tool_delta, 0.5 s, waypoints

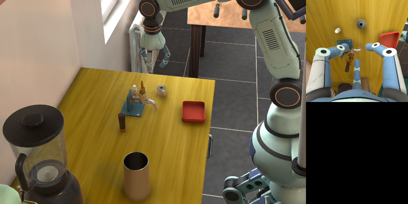R -11 834 1259, 1 100 0, 69 0 -72, 48, tips 0 -32 146, 28 16 146, -28 16 146. Base. Camera 1906, -1 63 78, 100 1 0

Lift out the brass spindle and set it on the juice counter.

R426514498500500490501t500500500i499500499m500500499 B500500500
